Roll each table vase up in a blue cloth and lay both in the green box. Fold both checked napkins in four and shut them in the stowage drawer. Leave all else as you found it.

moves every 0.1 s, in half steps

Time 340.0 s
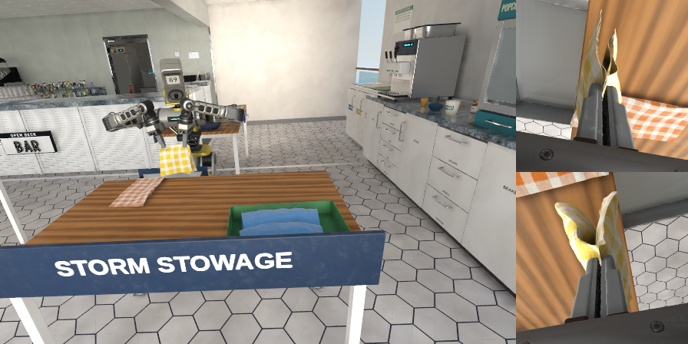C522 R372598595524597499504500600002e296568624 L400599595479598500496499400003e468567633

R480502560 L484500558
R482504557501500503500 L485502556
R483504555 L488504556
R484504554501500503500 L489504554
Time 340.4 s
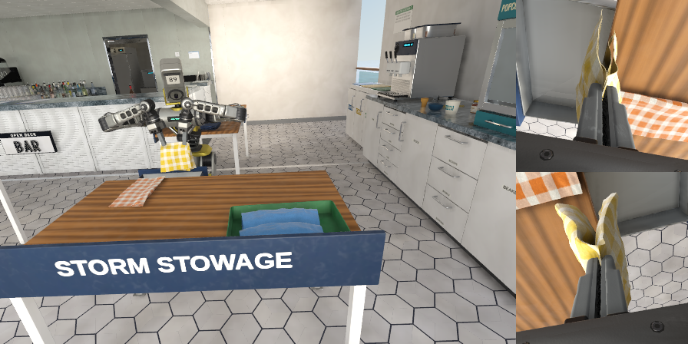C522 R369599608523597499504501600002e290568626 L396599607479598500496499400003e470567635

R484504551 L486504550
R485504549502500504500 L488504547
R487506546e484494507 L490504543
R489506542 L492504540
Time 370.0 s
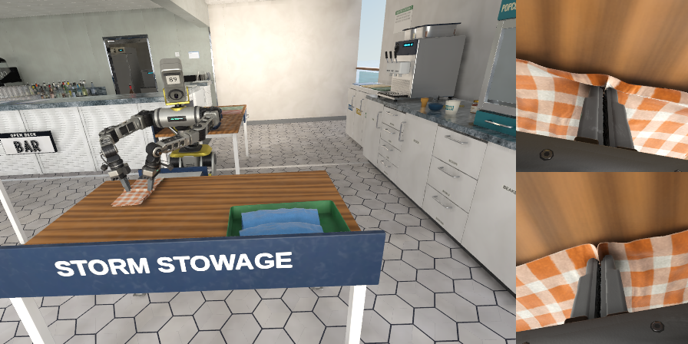C522 R329644564521598499504500600002e284588628 L356644562471596501496500400002e413588621

hold
hold
R500506500500500500512
R500504500500500500523
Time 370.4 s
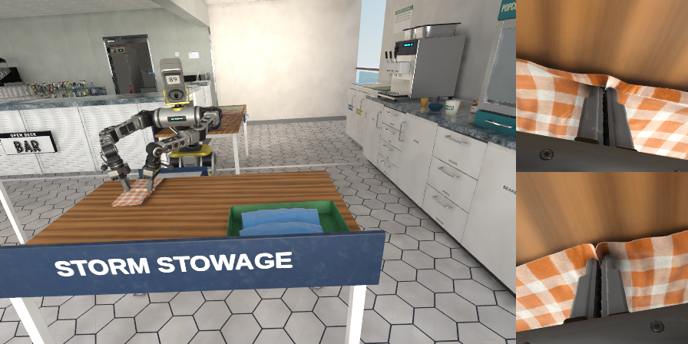C522 R329644564521598499504501600014e284588628 L356644562470596501496499400002e413588621

hold
R499504502503500499511
hold
R497504501500500500509
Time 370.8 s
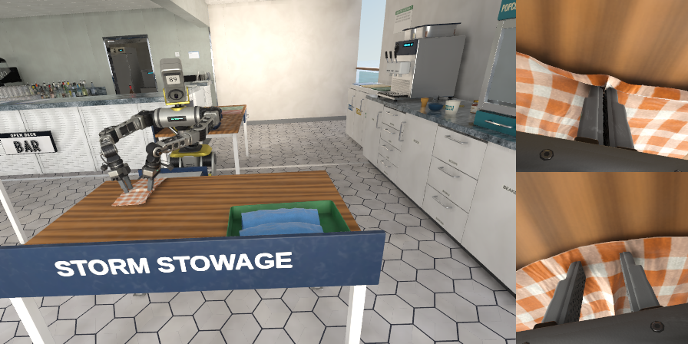C522 R329644564521598499504500600036e285588628 L356644562470596501496499400002e413588621

hold
hold
R502494501
R504484500
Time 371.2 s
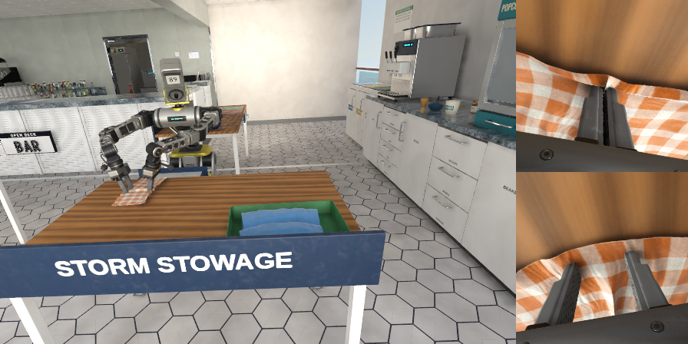C522 R329644564521598499504500600045e284588628 L356644562470596501496499400002e413588621

R510480499501500503500
R515486498501500505500
R517498499500500507500
R516508500500500507500
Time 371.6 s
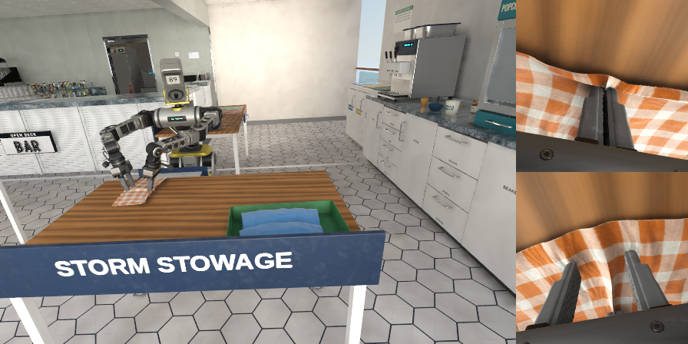C522 R332640564518598500504500600045e287586627 L356644562470596501496500400002e413588621

R510514499
R504516498
R500516500
R500512500
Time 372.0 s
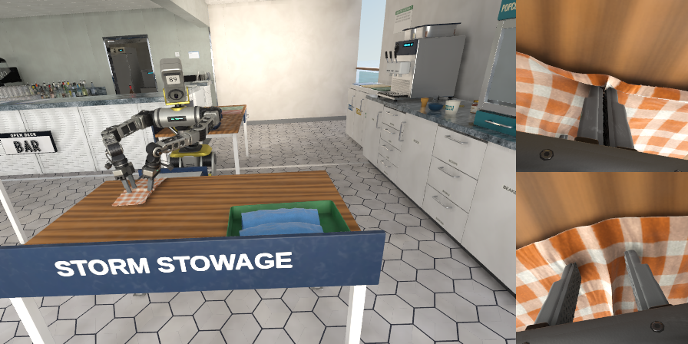C522 R333644564516599500504500600045e289587626 L356644562470596501496500400002e413588621

R500508500
R500506500
R500508500
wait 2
R500508500500500500495
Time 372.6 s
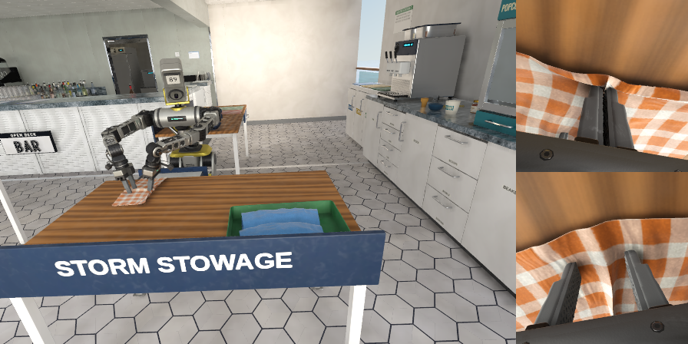C522 R333644564516599499504500600045e289588626 L356644562470596501496499400002e413588621

hold
hold
R500508500500500500497
hold
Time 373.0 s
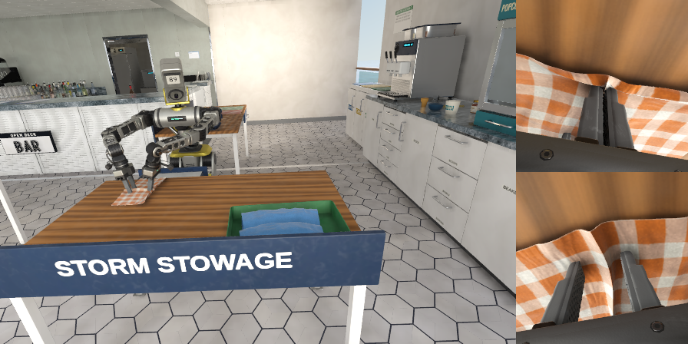C522 R333644564516599499504500600037e289588626 L356644562470596501496499400002e413588621

hold
R500508500500500500496
hold
hold
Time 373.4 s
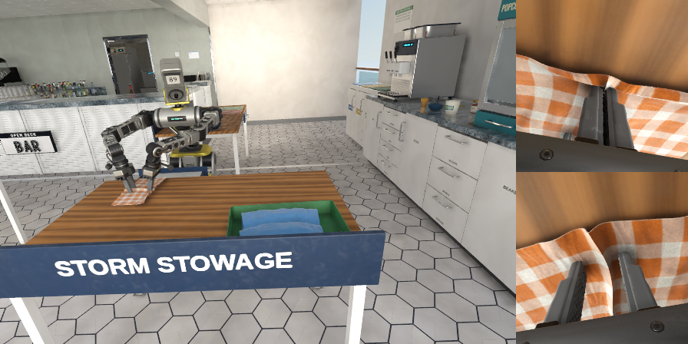C522 R333644564516599499504501600033e289588626 L356644562470596501496499400002e413588621

R500508500502500501494
hold
R498508499500500500497
R498506499500500500494
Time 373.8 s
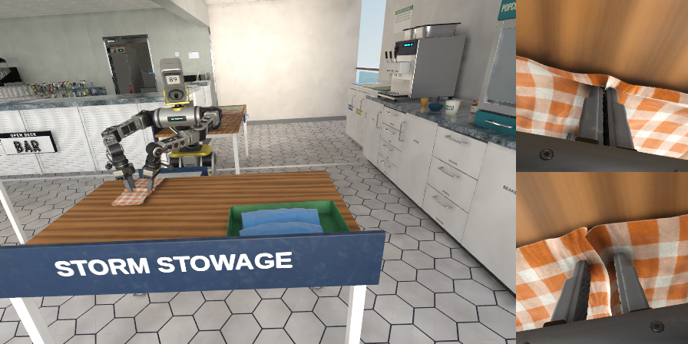C522 R333644564515599499504500600025e289588626 L356644562470596501496499400002e413588621

hold
R500508500501500498497
hold
R500508500500500500500
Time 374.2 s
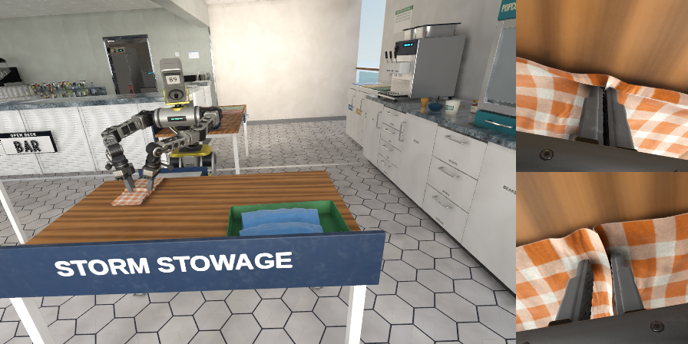C522 R333644564516599499504500600019e289588626 L356644562470596501496499400002e413588621

R500508500500500500496
hold
R498508499500500500494
hold
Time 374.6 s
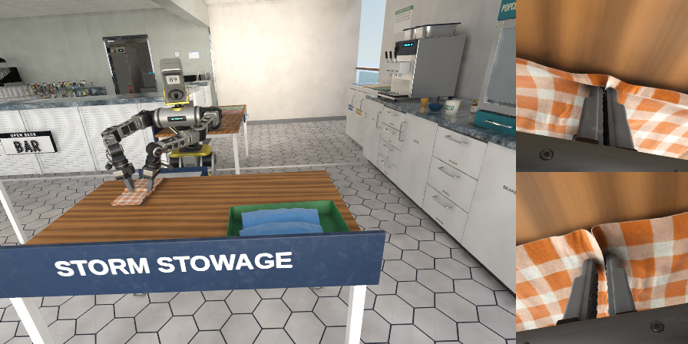C522 R333644563516599499504500600011e289588626 L356644562470596501496499400002e413588621

R500508500502500501497
hold
R498508499500500500503
R497508501500500500497
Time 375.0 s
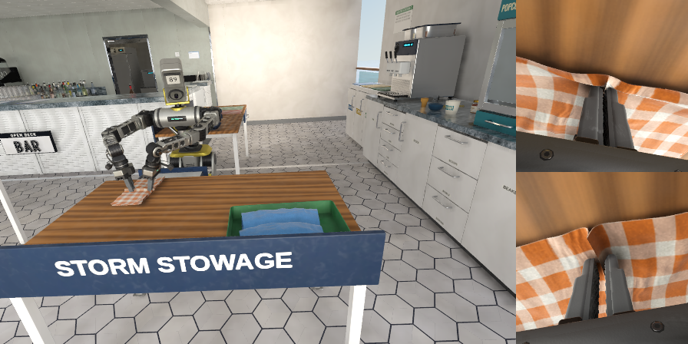C522 R333644563516599499503500600006e289588626 L356644562470596501496499400002e413588621

R499508502500500500497
R498508499500500500497
hold
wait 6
R500508500 L503502499
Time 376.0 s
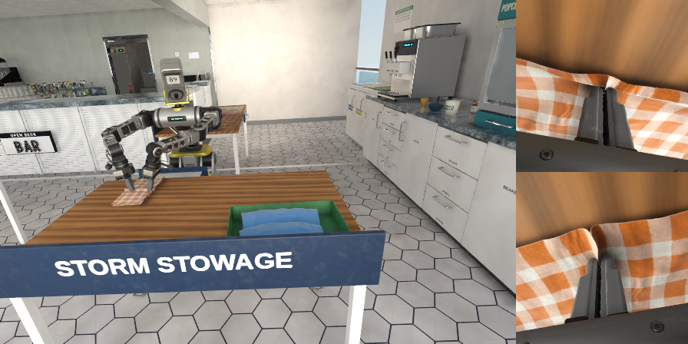C522 R333644563516599499503500600002e289588626 L356644562470596501496499400002e413588621

R503508499 L505496499
R507506500 L510496499
R512506500 L512496500
R513508501 L512500500
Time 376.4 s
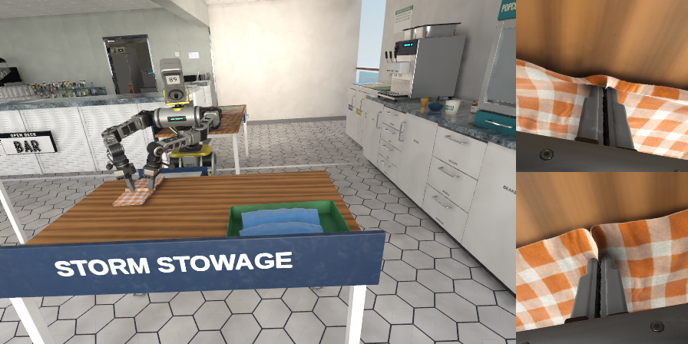C522 R335644563516599499504500600002e290588626 L358643562471596501496500400002e416587620

R513506501 L513500498
R514506499 L514500499
R514508499 L514500499
R513508501 L513500498
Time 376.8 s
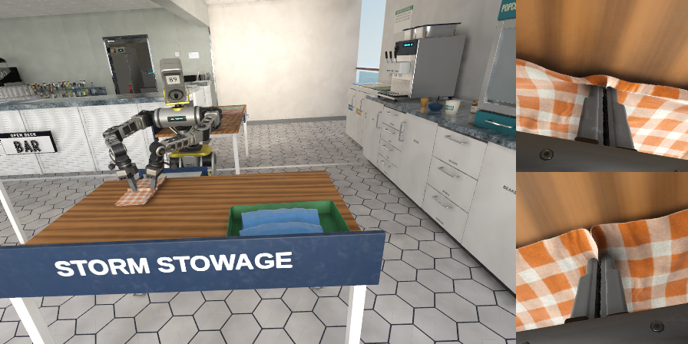C522 R337644563516599499504500600002e292588625 L361643562471596501496500400002e419588620

R512508500 L510500499
hold
L503502499
hold
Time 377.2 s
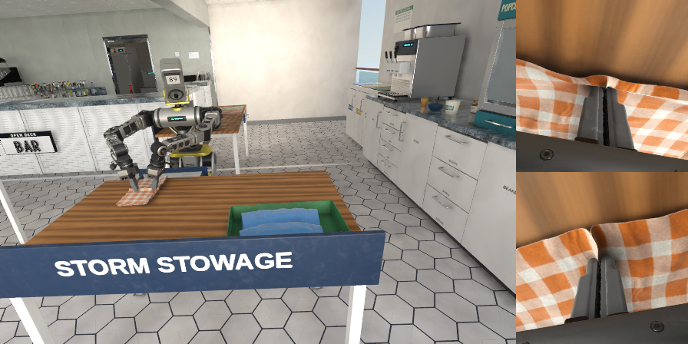C522 R339644563516599499504501600002e293588625 L363643562471596501496500400002e420588620

hold
R502502501
R502496501 L500498500
R500488500 L500490500
R500480500 L500482500
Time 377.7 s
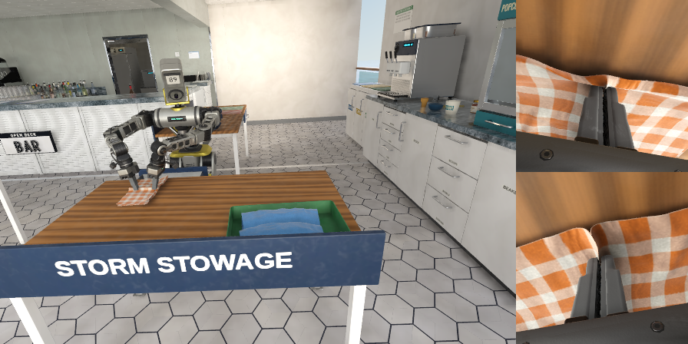C522 R339643563516599499503500600002e292587625 L363642562471596501496500400002e421588620

R500476500 L500476500
R500474500 L500474500
R500470500 L500472500e502476497
R500470500 L500472500e502476497
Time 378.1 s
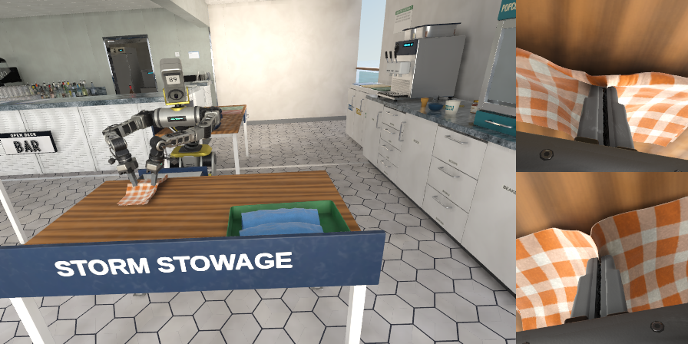C522 R339636563516599499504500600002e292585625 L363635562471596501496500400002e421584620

R500474500 L500474500e499486497
R500480500e498482499 L500478500
R500488500 L500488500
R500496500
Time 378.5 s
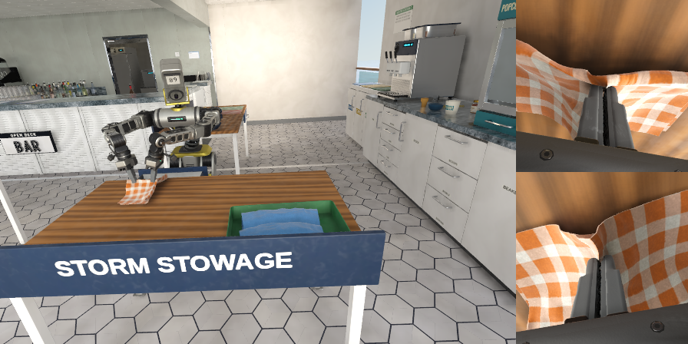C522 R339632563516599499504500600002e292582625 L363632562471596501496500400002e421582619

hold
L500500500
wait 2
R500494500 L500494500
R500488500 L500488500
R500482500 L500482500
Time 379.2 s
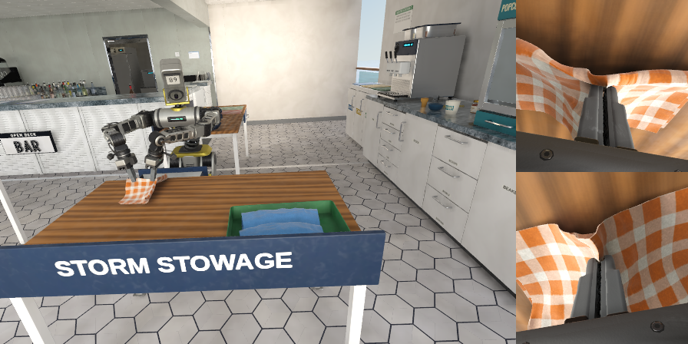C522 R339631563516599499503500600002e292581625 L363630562471596501496500400002e421581619

R500480500 L500478500
R500476500 L500476500
R500476500 L500478500
R500478500 L500478500
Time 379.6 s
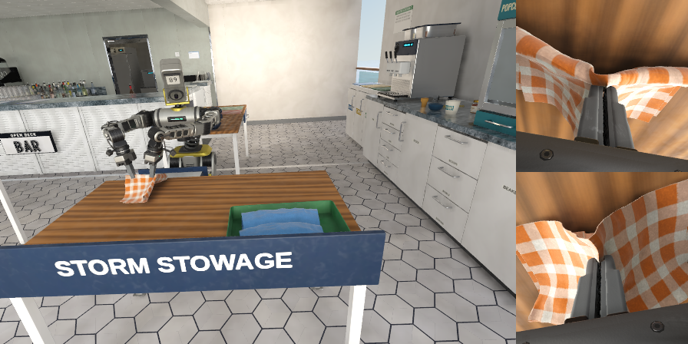C522 R339625563516599499503500600002e292579624 L363625562471596501496500400002e421579619

R500482500 L500482500
R500490500 L500490500
hold
hold
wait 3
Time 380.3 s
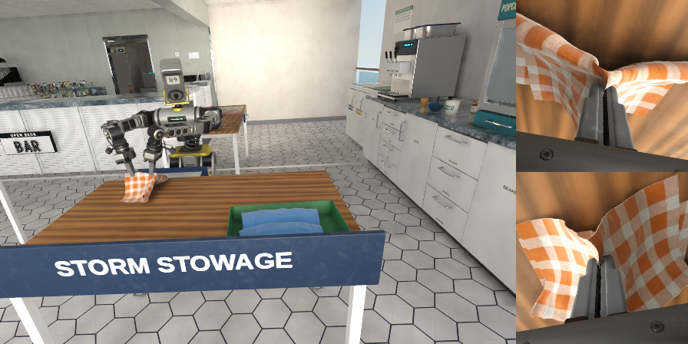C522 R339624563516599499504500600002e292578624 L363623562471596501496500400002e421578619

R500506500 L500504500
R500512500 L500508500
R500516500 L500512500
R500518500500500500510 L500512500
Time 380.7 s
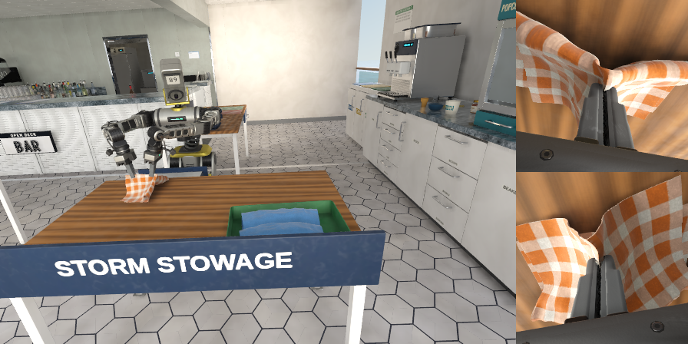C522 R339626563516599499503500600002e292579624 L363625562471596501496500400002e421578619

R500516500 L500510500
R500512500500500500521 L500506500
R500508500
R500506500500500500520
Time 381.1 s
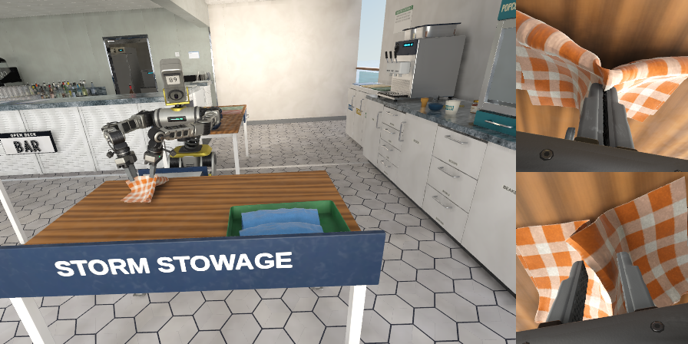C522 R339629563516599499504500600044e292580624 L363626562471596501496500400002e421579619

hold
R500502500500500500511
L500500500
hold
hold
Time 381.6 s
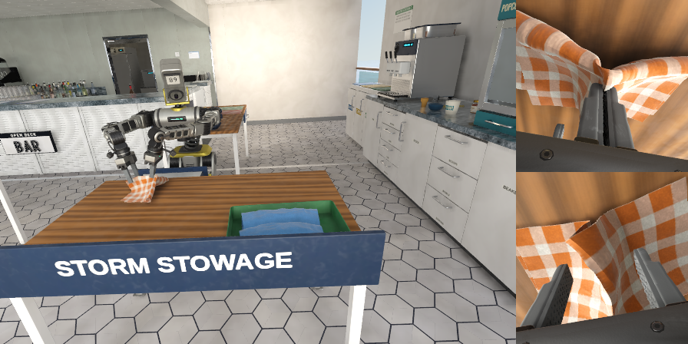C522 R339629563516599499504500600062e292580624 L363626562471596501496500400002e421579619

R502512501 L500504500
R505522503 L500506500
R508530502500500500503 L500510500
R509532501 L500510500
